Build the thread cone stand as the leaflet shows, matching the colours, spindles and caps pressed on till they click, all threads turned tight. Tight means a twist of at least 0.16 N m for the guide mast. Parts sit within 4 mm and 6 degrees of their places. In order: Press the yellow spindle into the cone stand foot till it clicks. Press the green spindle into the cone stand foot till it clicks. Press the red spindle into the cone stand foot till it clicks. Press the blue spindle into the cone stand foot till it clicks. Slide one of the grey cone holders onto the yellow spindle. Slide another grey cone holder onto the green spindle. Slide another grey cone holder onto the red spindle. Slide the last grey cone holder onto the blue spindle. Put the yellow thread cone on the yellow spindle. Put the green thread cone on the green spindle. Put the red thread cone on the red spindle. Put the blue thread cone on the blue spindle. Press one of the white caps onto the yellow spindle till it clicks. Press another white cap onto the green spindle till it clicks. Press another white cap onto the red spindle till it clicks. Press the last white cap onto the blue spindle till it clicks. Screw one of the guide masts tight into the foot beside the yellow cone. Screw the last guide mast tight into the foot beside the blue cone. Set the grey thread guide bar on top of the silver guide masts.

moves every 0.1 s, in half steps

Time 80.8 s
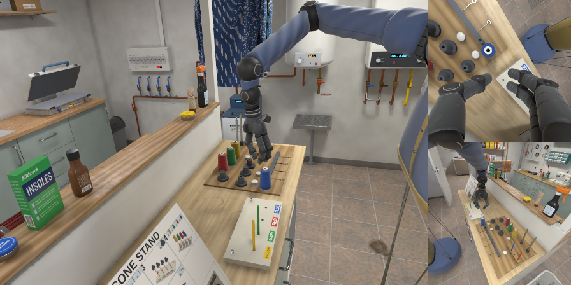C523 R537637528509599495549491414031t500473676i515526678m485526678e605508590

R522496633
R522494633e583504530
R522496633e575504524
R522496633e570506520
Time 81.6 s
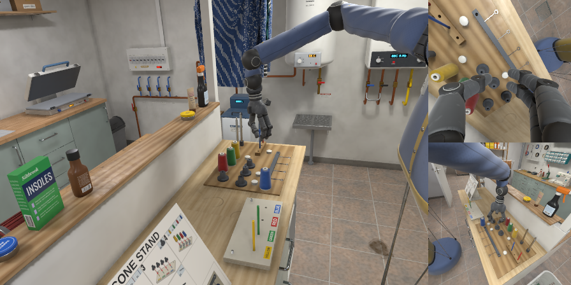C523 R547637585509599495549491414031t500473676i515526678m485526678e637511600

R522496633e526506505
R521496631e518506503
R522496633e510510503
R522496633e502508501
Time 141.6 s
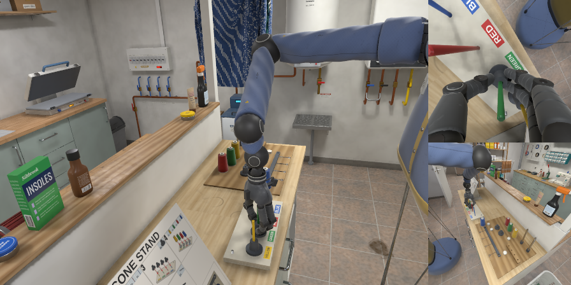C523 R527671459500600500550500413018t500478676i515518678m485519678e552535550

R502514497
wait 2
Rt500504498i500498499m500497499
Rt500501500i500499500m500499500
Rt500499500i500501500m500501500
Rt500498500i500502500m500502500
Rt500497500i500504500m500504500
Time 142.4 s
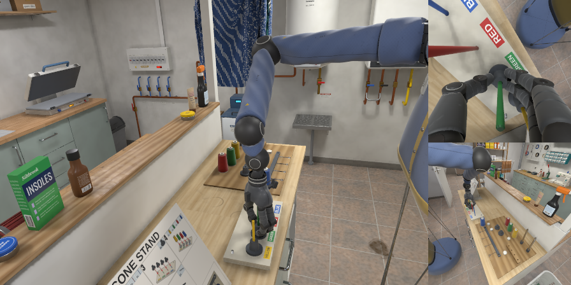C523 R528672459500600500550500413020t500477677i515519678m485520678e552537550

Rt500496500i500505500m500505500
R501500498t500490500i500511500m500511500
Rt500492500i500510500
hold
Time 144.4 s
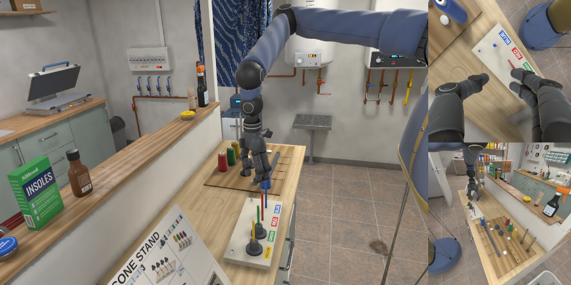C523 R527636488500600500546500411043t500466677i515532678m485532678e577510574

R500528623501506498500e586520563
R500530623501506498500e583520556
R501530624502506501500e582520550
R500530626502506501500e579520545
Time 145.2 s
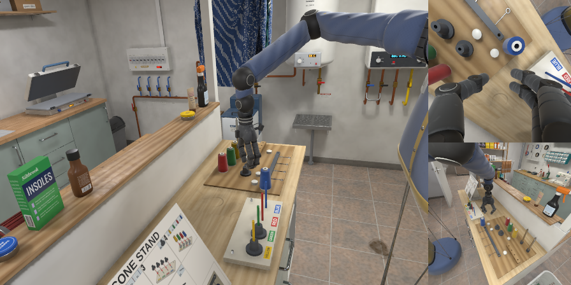C523 R526650543500600499538499408043t500466677i515532678m485532678e609517593

R499538620502506501500
R500540613e533520513
R501542594504504501500e520518507
R500542570e506522505
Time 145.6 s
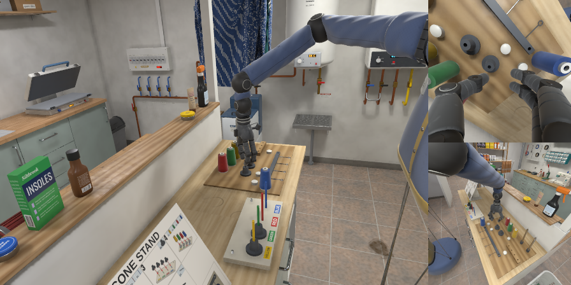C523 R526659567500600499535499406043t500466677i515532678m485532678e616522596

R500534540502502501500e503522502
R499522517502502501500e497514500
R503514502e496512499
hold
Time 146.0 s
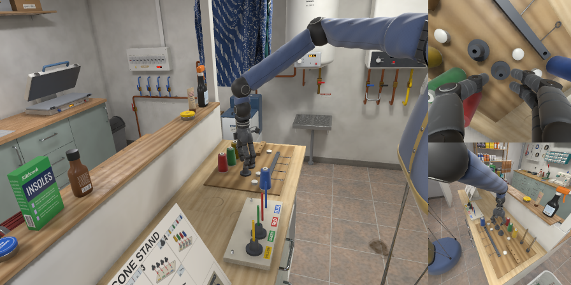C523 R526665573500600500534500406043t500466677i515532678m485532678e616524596

R504500495
hold
R500498497t500504500i500497500m500496500
R501510498t500505500i500496500m500495500
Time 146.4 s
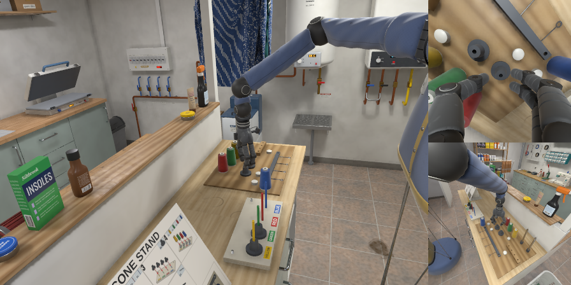C523 R526665573500600500534500406043t500466677i515532678m485532678e616524596

R501522498t500505500i500496500m500495500
R501530498t500505500i500496500m500495500
R501530498t500505500i500496500m500495500
R501526498t500505500i500496500m500495500
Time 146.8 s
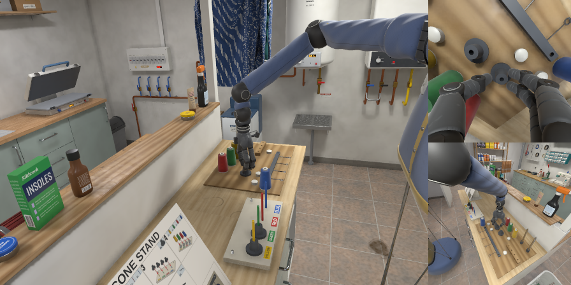C523 R526671573500600500534500406029t500474677i515526678m485525678e615528595

R502518497t500505500i500496500m500495500
R502508497t500505500i500496500m500495500
R501500498t500502500i500496500m500495500
Rt500499500i500496501m500501500
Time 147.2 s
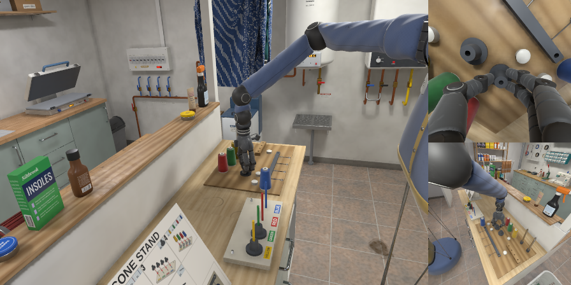C523 R526674573500600500534500406021t500478677i515522678m485521679e614529595

Ri500496501
Rt500503499i500500499m500497499
Rt500507498i500499499m500494499
Rt500506499i500500499m500496499
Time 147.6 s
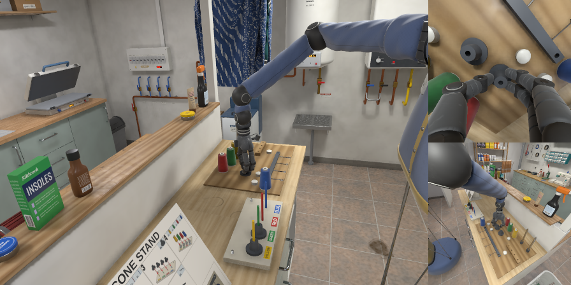C523 R526675573500600500534500406020t500478677i515520678m485521678e614530595

Ri500498499m500496499
R501496496
R501492496
R501482496
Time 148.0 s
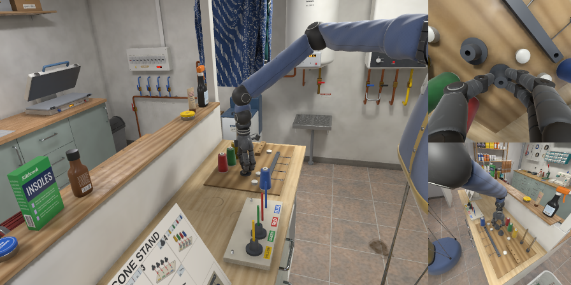C523 R526674573500600500534500406020t500478677i515520678m485521678e614529595

R501468496
R502446484e508474503
R504428468500498500500
R505420441500496500500t500505498m500495498
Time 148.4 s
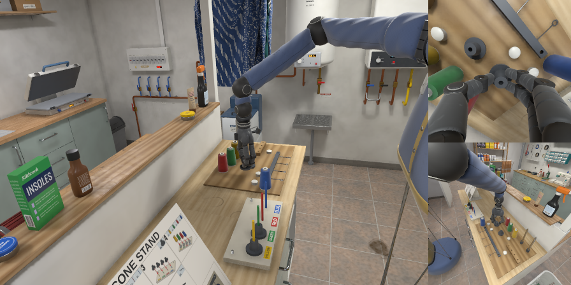C523 R526664570499600500534500406020t500478677i515520678m485521678e617524596

R507420415500496500500
R507430398500494500500t500506497i500497499m500494498e483470492
R509440386500494497500t500506498e471472488
R509450379500494497500e456480482
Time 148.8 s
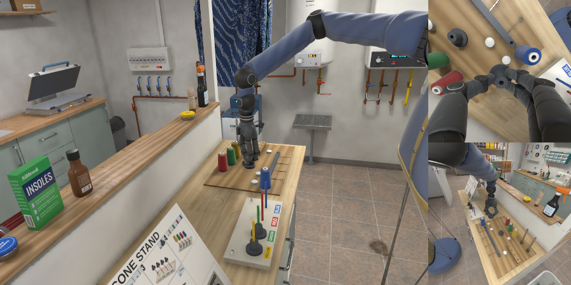C523 R528649547499600501538501408019t500479676i515520678m485521678e614517595

R509454376500494497500e450484480
R510458374498494499500e447482477
R511462373498494499500e443484472
R511462373498492499500e439484468
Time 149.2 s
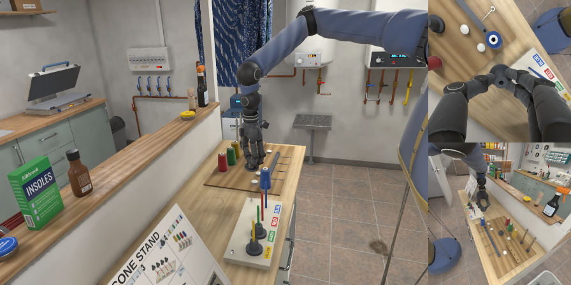C523 R530641521499600501542501409019t500479677i515520678m485521678e603513590

R512460376498492499500e433484462
R510458374498494499500e429480458
R510466374498494499500e425486453
R509476379498494499500e425492450
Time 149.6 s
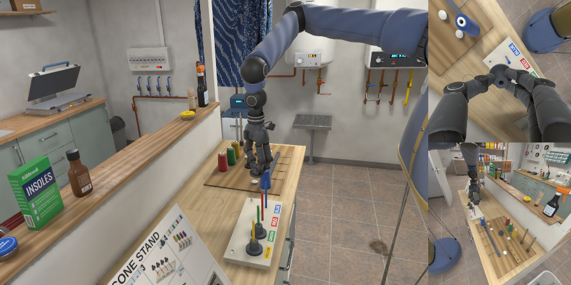C523 R532634499499600501546501411019t500479677i515520678m485521678e587508580

R509488389498494499500e429500451
R509504412t500505498e441510458
R507518438498496499500i500498499
R504526465t500504499m500495499
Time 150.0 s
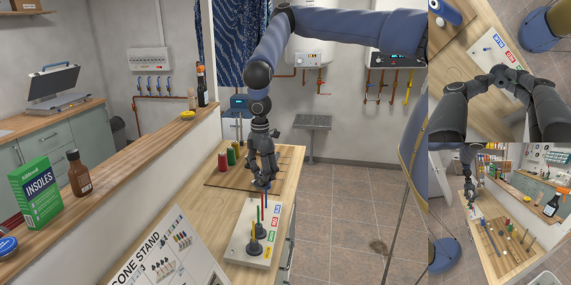C523 R533635480500600501549501413020t500479676i515520678m485521678e573509570

R503526482
R503514492i500498500
hold
hold
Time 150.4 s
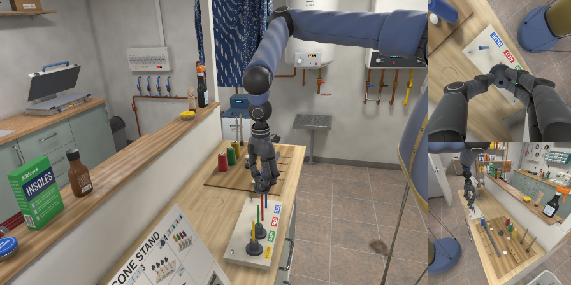C523 R533638478500600500550500413020t500479677i515521678m485521679e571512569

R502502494
R502508494
R502510494
R501510496
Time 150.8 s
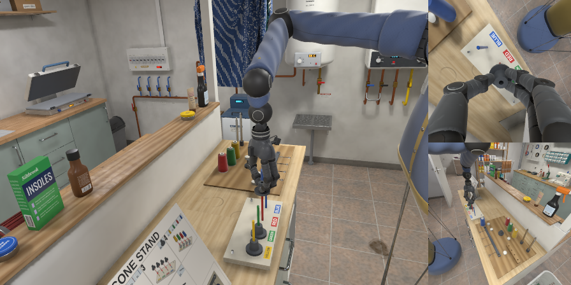C523 R533640478500600500550500413020t500479677i515521678m485521679e570513569

R500514497
R501520498
R502536497
R502554497e494536498
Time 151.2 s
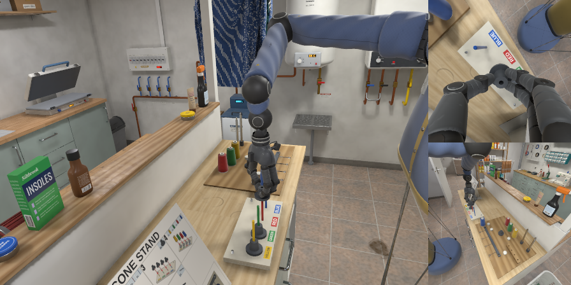C523 R533647478500600500550500413020t500479677i515520678m485521679e569517568

R502572497
R502582497
R502586497t500505498m500494498
R502578497t500506498i500497499e497556498
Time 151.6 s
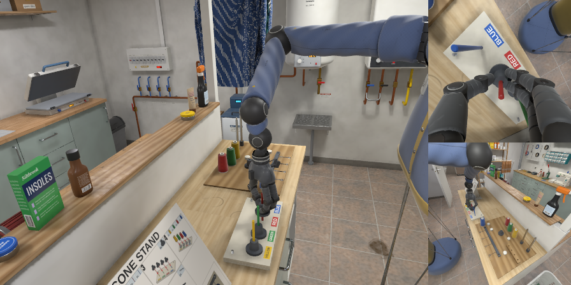C523 R533665478501600500550500413020t500478677i515520678m485521678e567529567

R502558497500500503500m500494498
R502534497
R502516497
Rt500504499i500499500m500496499
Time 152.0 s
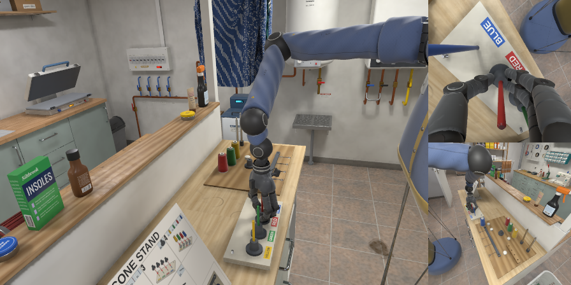C523 R533671478500600500550500413019t500478677i515520678m485521678e566535566

hold
Rt500505498i500498499m500495498
Rt500504499m500496499
Rt500501500i500499500m500499500
Rt500499500i500501500m500501500
Rt500498500i500503500m500502500
Rt500497500i500504500m500504500
Rt500496500i500505500m500505500
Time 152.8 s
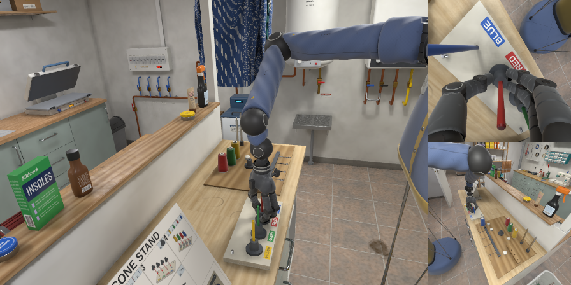C523 R533672478500600500550500413024t500476677i515522678m485523678e566535566

Rt500490500i500510501m500510500
Rm500508500
Ri500506500
hold
R501496498
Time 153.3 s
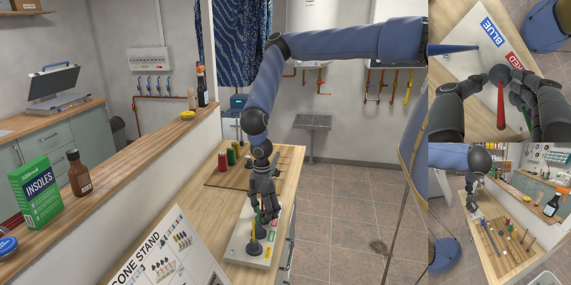C523 R533672478500600500550500413043t500466677i515532678m485532678e566535566

R501486498
R501472498
R501448496
R500424497e508450509
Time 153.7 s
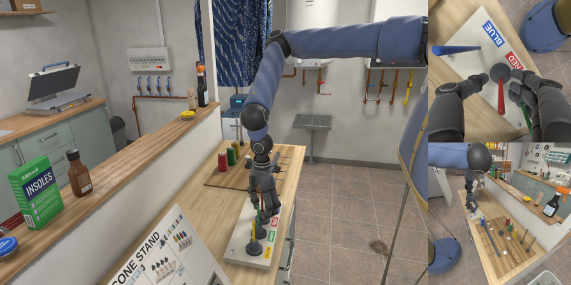C523 R533666478499600500550500413044t500466677i515532678m485532678e567532567

R500400497e511430508
R500388503e519422512
R500396513
R501412528
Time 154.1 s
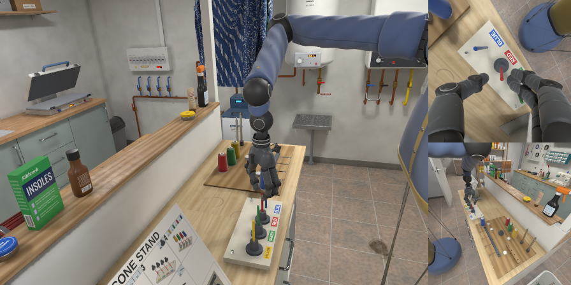C523 R533645479499600500550501413044t500466677i515532678m485532678e571516569

R501434551
R500452573
R500476596e583482556
R500494613e589494555
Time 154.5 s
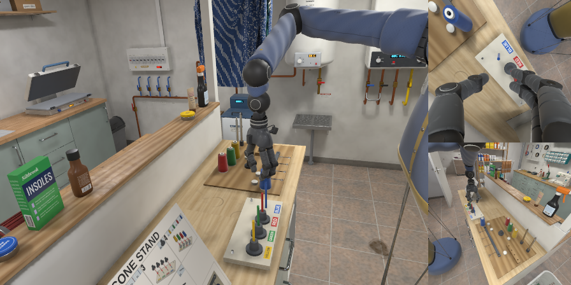C523 R533635494499600500550500413044t500466677i515532678m485532678e585510579

R500510623e593508556
R500520626e591518552
R503528625e586522545
R503530625e581522539
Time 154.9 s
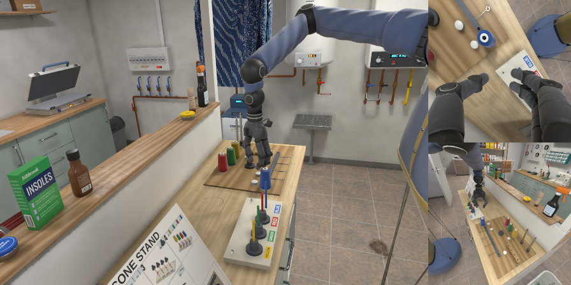C523 R533639521500600499550499413044t500466677i515532678m485532678e604512590

R501530624e571522532
R501530624e565520527
R501528624
R502530627
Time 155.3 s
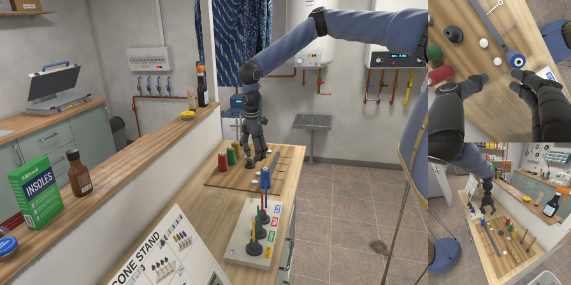C523 R533645544500600499550499413044t500466677i515532678m485532678e618516596

R502530627
R501532624e533516510
R501534621e521514506
R500538613e516518505
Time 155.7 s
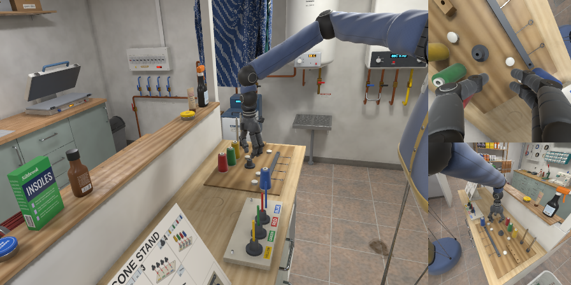C523 R533654575500600499550499413044t500466677i515532678m485532678e626519599

R501542594
R501542571
R501534541
R501526516
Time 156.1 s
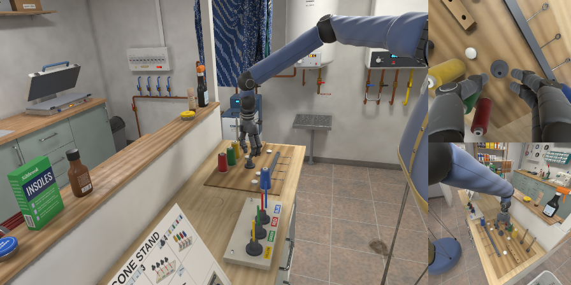C523 R533663591500600499550499413044t500466677i515532678m485532678e628523599

R500510500
hold
hold
R500510497t500505499i500496500m500495499
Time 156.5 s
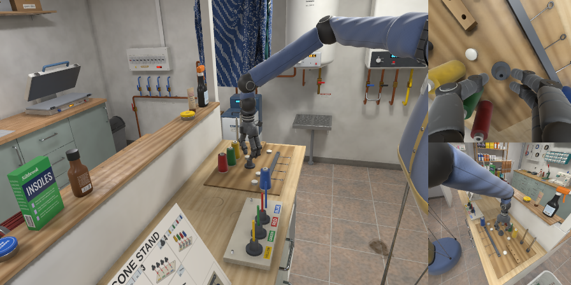C523 R533665592499600500550500413044t500466677i515532678m485532678e627524599

R497524498t500506499i500495500
R497534498t500506500m500495500
R500532497t500505500i500495500m500496500
R502526497t500504500i500495500m500496500
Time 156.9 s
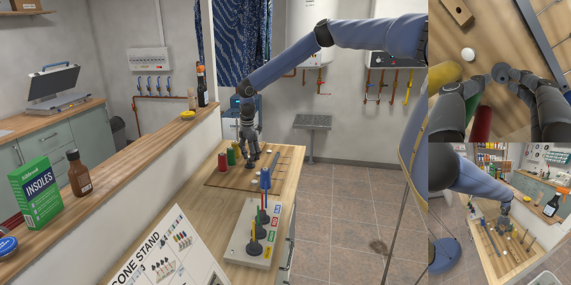C523 R533672592500600500550500413032t500473677i515527678m485527678e625528598

R502516497500500500500t500505500i500495500m500495500
R502508497t500505500i500495500m500496500
Rt500505500i500495500m500496500
Rt500505500i500495500m500495500
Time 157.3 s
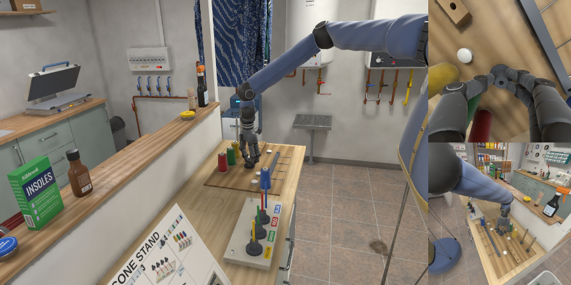C523 R533674592500600500550500413022t500478677i515522678m485523678e624529598

Rt500501500i500499500m500499500
Rt500504498i500498499m500498499
Rt500506497i500496498m500497498
hold
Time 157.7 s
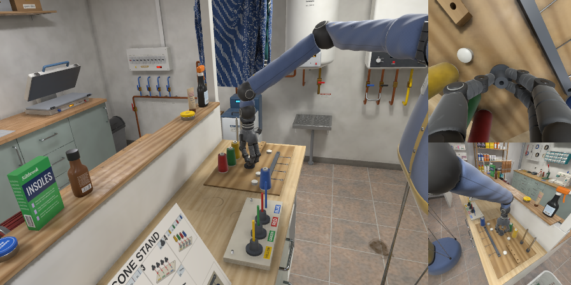C523 R533674592500600500550500413020t500479676i515521678m485522678e624529598

Ri500495499m500495499
hold
R502490497e494494498
R502478497
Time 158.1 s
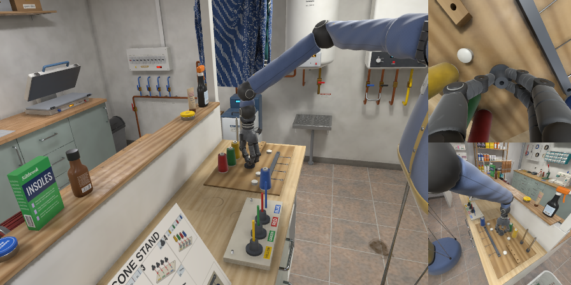C523 R533674592500600500550500413019t500479676i515520678m485521678e624528598

R499464494
R501440483
R501418468
R506412442
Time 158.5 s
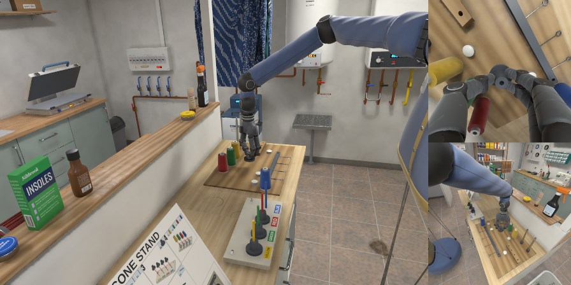C523 R533661588499600500550500413019t500479676i515520678m485521678e627523599

R507418415e501466498
R506428389
R507442375
R510456367e472486491
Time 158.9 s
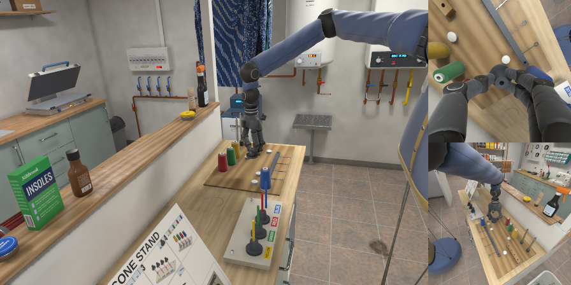C523 R535647565499600500550501413019t500479676i515520678m485521678e628517599

R510466364e460486487
R510468364e448488483
R510470362e442488481
R511470360e437488477
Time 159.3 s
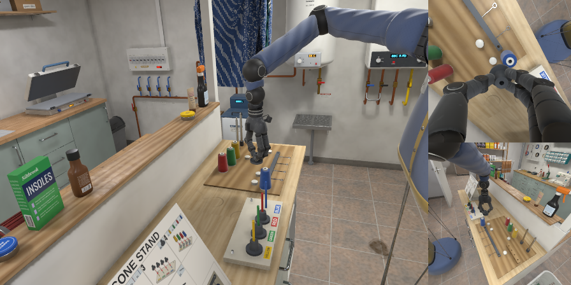C523 R536642540499600501550501413019t500479676i515520678m485521678e618513595

R512474361e429492471
R508472363e423488466
R509476366e417490460
R510486382e427498464
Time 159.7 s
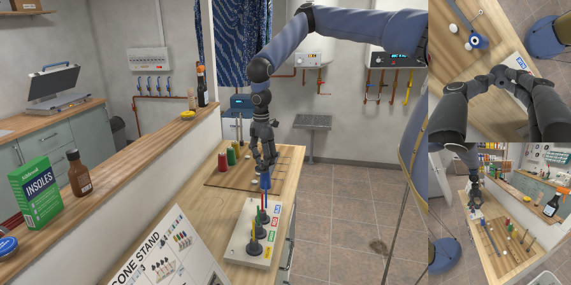C523 R539636509500600501550501413019t500479676i515520678m485521678e600510588

R508494403e439504468
R507506435
R505512464
R502508484
